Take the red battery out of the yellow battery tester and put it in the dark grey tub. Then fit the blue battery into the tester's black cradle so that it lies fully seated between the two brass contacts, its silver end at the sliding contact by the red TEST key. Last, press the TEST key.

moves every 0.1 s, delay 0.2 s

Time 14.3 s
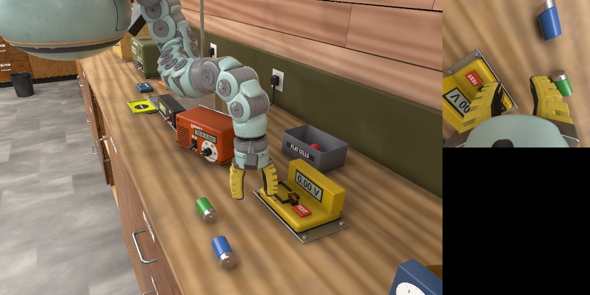C527 R515602398507599489401506490044e483552433

R472508461498490499500e503491479
R478506470498492499500
R487503480498495499500
R495502491
R499501497499499500500
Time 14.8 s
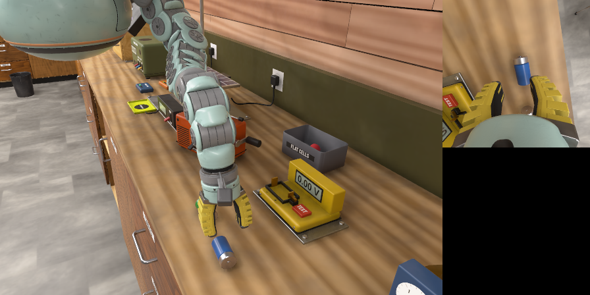C527 R500606375513598488405509470044e484549421

hold
hold
hold
hold
hold
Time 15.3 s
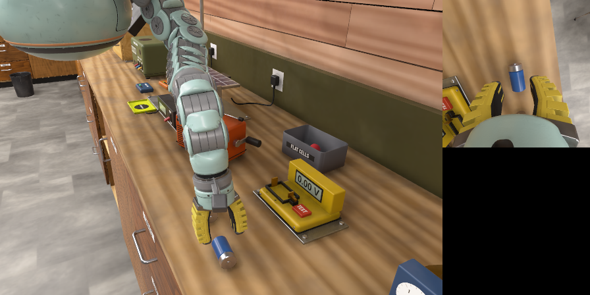C527 R499607374513598488405509469044e484549420

R501508500
R502516500
R502520501
R501519500
R501517499
R500516499500500500474
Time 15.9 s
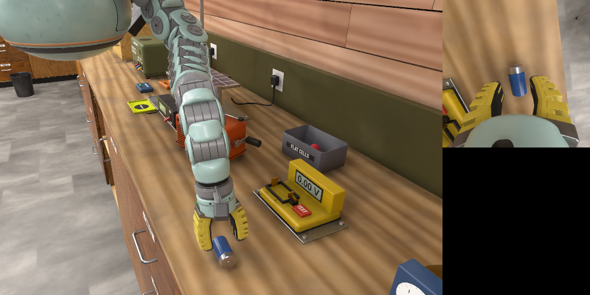C527 R500612374513598488405509469044e485550419

R500510499
hold
hold
R500500500
hold
